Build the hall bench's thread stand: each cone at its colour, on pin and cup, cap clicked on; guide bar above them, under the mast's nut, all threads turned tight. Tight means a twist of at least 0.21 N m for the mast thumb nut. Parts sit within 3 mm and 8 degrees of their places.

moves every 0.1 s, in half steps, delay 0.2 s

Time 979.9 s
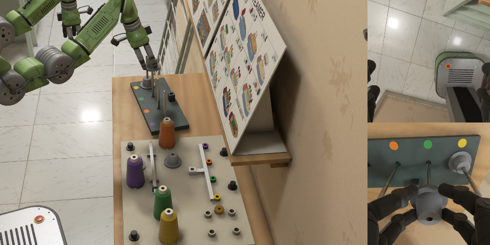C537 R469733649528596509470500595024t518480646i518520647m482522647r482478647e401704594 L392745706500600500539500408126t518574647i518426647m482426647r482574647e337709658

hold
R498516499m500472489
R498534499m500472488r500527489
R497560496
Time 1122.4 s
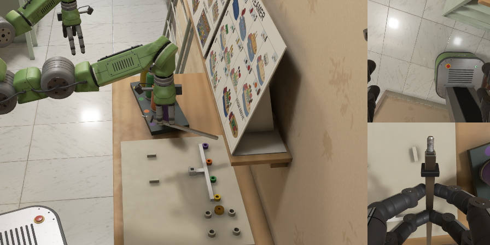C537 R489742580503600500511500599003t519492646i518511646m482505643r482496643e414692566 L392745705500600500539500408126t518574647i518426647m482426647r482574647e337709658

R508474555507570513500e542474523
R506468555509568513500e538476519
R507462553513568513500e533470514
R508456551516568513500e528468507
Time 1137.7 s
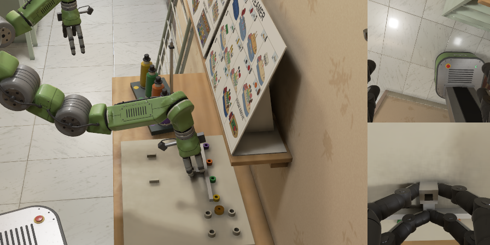C537 R513769551524597503488500599017t519484646i518517646m482507643r482495642e421720552 L392745705500600500539500408126t518574647i518426647m482426647r482574647e337709658

R474454498
R459462497t500513495i500483493m500493497r500506497
R449472495500498500500t500516493i500479490m500490494r500509495
R449490495t500518492i500475489m500487493r500512494
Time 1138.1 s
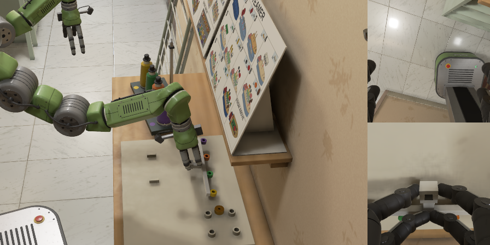C537 R508761551524597503488500599017t519484646i518517646m482507643r482495642e418721552 L392745705500600500539500408126t518574647i518426647m482426647r482574647e337709658

R460508496t499520491i500472487m500484491r500515492
R475522496t499523489i500469484m500481489r500518490
R487526498t500521490i500470485m500482490r500517491
R494518499t500515494i500479491m500491496r500508496
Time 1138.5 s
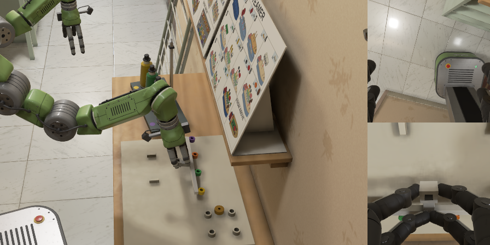C537 R500761550524597503487500599016t518485646i518516646m482506642r482495642e412726552 L392745705500600500539500408126t518574647i518426647m482426647r482574647e337709658

Rt500511495i500485494m500496498r500502499
R497498501t500511496
Rm500496498
R497498501i500484494r500504498
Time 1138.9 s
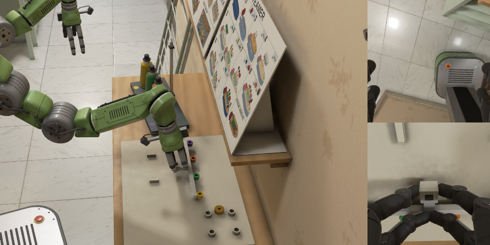C537 R500764550524597503487500599017t518484646i518517646m482507643r482494642e411727552 L392745705500600500539500408126t518574647i518426647m482426647r482574647e337709658

R498506499
R498514499
R497518501
R497518501
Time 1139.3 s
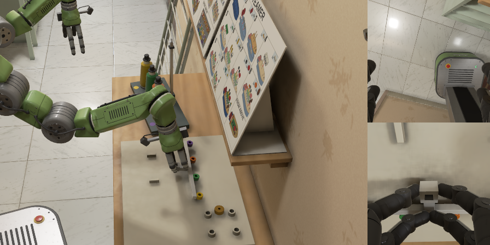C537 R500766550524597503487500599017t519484646i518517646m482507643r482494642e411727552 L392745705500600500539500408126t518574647i518426647m482426647r482574647e337709658

R496518500500502500500
R496516500t500509497i500488496m500497499r500503499
Rt500503499i500496499m500499500r500501500
R498502499t500499500i500501500m500501500r500499500
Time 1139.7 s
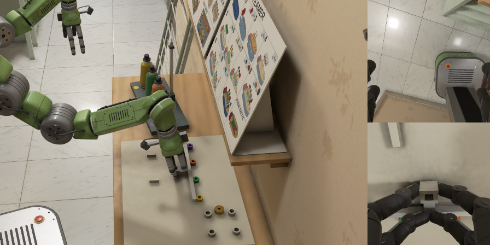C537 R499770550524597503488500599017t519484646i518517646m482507643r482494642e410728552 L392745705500600500539500408126t518574647i518426647m482426647r482574647e337709658

Rt500499500i500501500m500501500r500499500
Rt500498500i500501500m500502500r500498500
Rt500498500i500502500m500502500r500497500
Rt500494500i500506500m500508501r500492501
Rt500491500i500509500m500513503r500487503
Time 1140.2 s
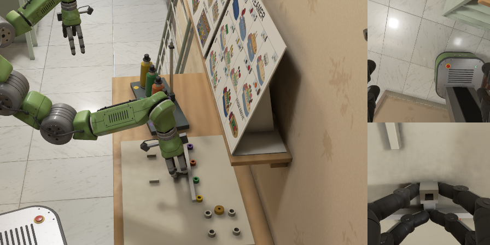C537 R499770550524597503488500599022t519482647i518519647m482509643r482492642e410728552 L392745705500600500539500408126t518574647i518426647m482426647r482574647e337709658

Rt500491500i500510500m500513503r500487504
Rt500493500i500508500m500510502r500490503
Rt500499500r500494502
Rt500502500
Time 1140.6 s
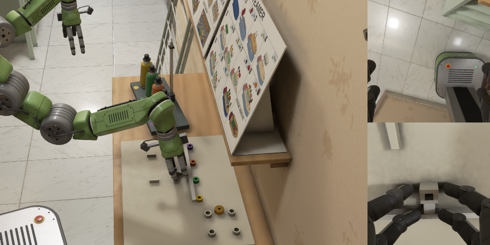C537 R499770550524597503488500599041t519472647i518529647m482522646r482478646e410728552 L392745705500600500539500408126t518574647i518426647m482426647r482574647e337709658

Rt500501500i500501500r500498500
Rt500505499i500492499m500494499r500506498
Rt500508498i500485497m500488497r500512496
R497496501t500506499i500489498m500492498r500508498
R497482501t500498501i500501501m500506502r500494502
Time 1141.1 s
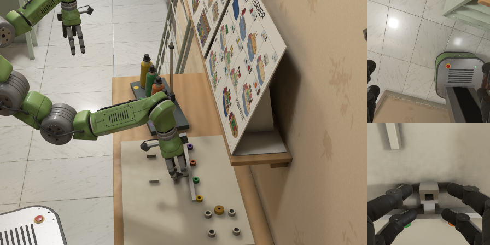C537 R499770550524597503488500599036t519475646i518527646m482522646r482478646e410728552 L392745705500600500539500408126t518574647i518426647m482426647r482574647e337709658

R498466499m500510502
R498470499
Rr500496500
Rt500499500
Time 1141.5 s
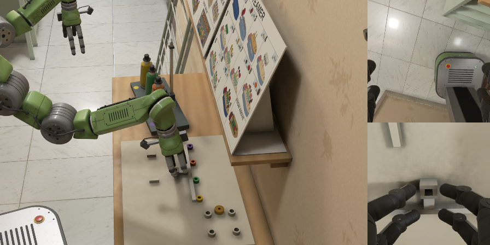C537 R500766550524597503488500599032t519476647i518524646m482524646r482477647e411727552 L392745705500600500539500408126t518574647i518426647m482426647r482574647e337709658

hold
R500496500499500506500
R500492500498500517500
R502488501497500528500
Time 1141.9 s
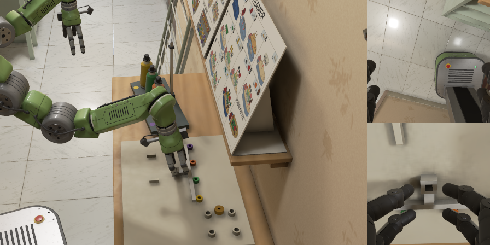C537 R499765550522597503488500599034t519475647i518525647m482526646r482474646e411726552 L392745705500600500539500408126t518574647i518426647m482426647r482574647e337709658

R502486501496500531500
R504486502496500531500
R502488501496500530500
R500490500497500519500
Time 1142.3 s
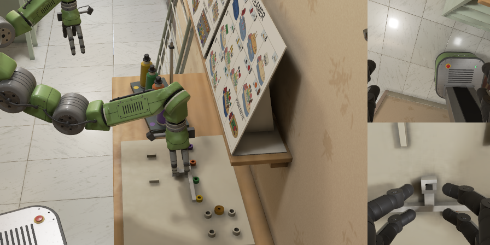C537 R500763550502600500488500599035t519474647i518525647m482526646r482474646e423716553 L392745705500600500539500408126t518574647i518426647m482426647r482574647e337709658

R497492501498500508500
R496496500
hold
hold
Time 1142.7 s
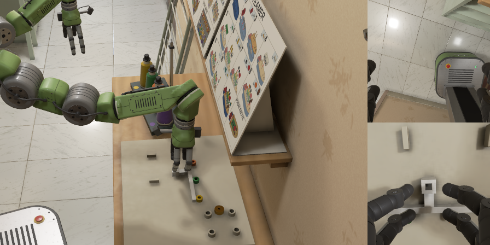C537 R500762550493600499489500599035t519474647i518525647m482526646r482474646e428710553 L392745705500600500539500408126t518574647i518426647m482426647r482574647e337709658

hold
R497512501
R497524501501498498500
R497532501
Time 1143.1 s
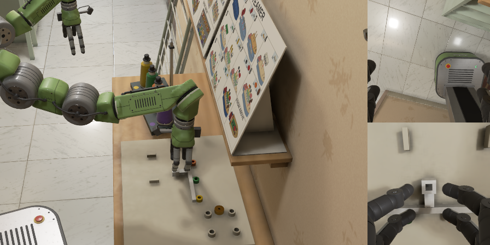C537 R500763550493600499488500599035t519474647i518525647m482526646r482474646e427710553 L392745705500600500539500408126t518574647i518426647m482426647r482574647e337709658

R496532498
R498526499
R497520501
R497510501
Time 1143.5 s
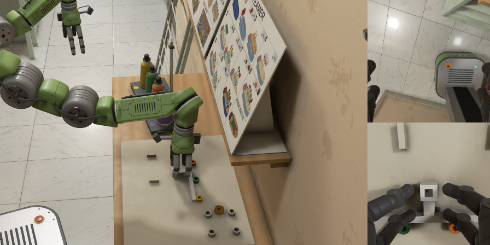C537 R500770550493600499488500599035t519474647i518525647m482526646r482474646e427713553 L392745705500600500539500408126t518574647i518426647m482426647r482574647e337709658

hold
hold
Rt500503500i500497500m500498501r500502501
Rt500509500i500492500m500493501r500507501
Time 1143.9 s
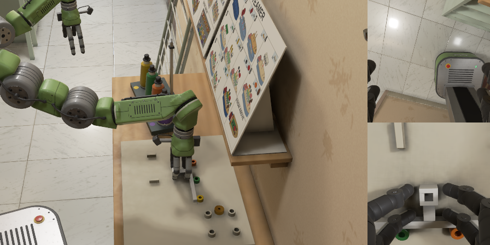C537 R500771550494600499488500599034t519475647i518525647m482526646r482474646e427713553 L392745705500600500539500408126t518574647i518426647m482426647r482574647e337709658

Rt500512500i500488500m500489500r500511500
Rt500502500i500499500m500494500r500506500
Rt500509496i500486495m500485495r500515495
Rt500522489i500468483m500471486r500528486
Rt500533480i500455469m500460473r500540473
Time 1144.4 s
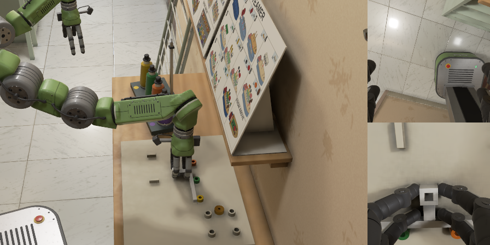C537 R500771550494600499488500599021t519482647i518519647m482518647r482482647e426713553 L392745705500600500539500408126t518574647i518426647m482426647r482574647e337709658

Rt500534479i500454467m500461473r500539473
Ri500455468m500462474r500538474
Rr500538475
Rt500532480
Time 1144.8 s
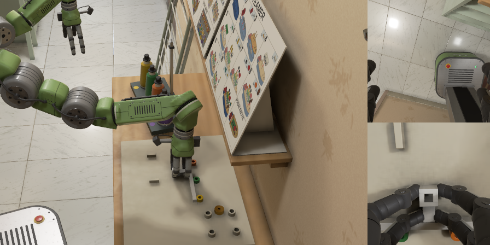C537 R500772550493600499488500599015t519485645i518516645m482513644r482487644e426713553 L392745705500600500539500408126t518574647i518426647m482426647r482574647e337709658

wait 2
R497478501
R498460504500502500500
R499444511500510500500
R496440522500520500500
R494444539500536500500
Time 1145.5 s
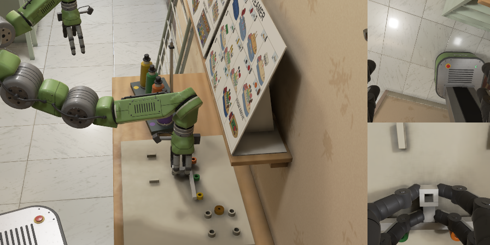C537 R500767550494600500489500599015t519485645i518516645m482513644r482487644e427711553 L392745705500600500539500408126t518574647i518426647m482426647r482574647e337709658

R493454555499550502500
R494458566499560502500
R497458572500564500500i500454467m500463475r500537476
R498462575502568501500
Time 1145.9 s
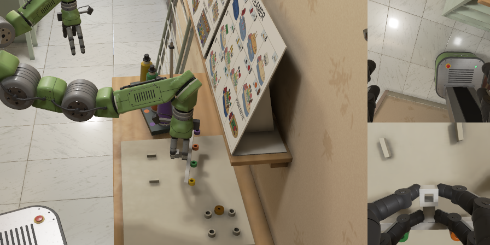C537 R499756559494600501517500598015t519485645i518516645m482513644r482487644e427706557 L392745705500600500539500408126t518574647i518426647m482426647r482574647e337709658

R500462576502568501500e506470532
R500462576500568500500
R499464578500568500500
R499464578502570501500
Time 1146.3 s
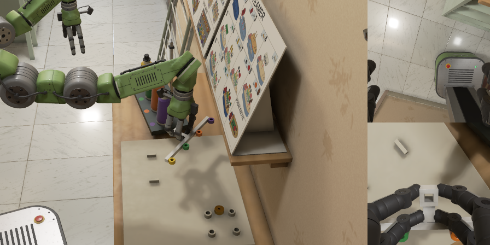C537 R499748575495600504561500579015t519485645i518516645m482513644r482487644e427700564 L392745705500600500539500408126t518574647i518426647m482426647r482574647e337709658

R500460576502570501500
R496458572500568500500
R492456570501568498500
R488450568501568498500e496468534
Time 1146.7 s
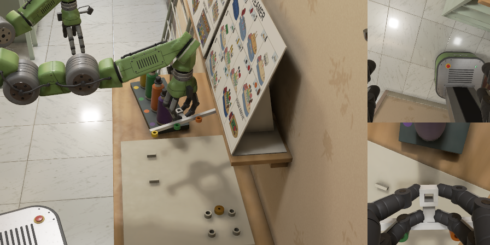C537 R500741591497600506591501540015t519485645i518516645m482513644r482487644e427692571 L392745705500600500539500408126t518574647i518426647m482426647r482574647e337709658

R485446566500568500500
R483442565500568500500
R483436565500568500500e496454536
R480430566500568500500e499456538
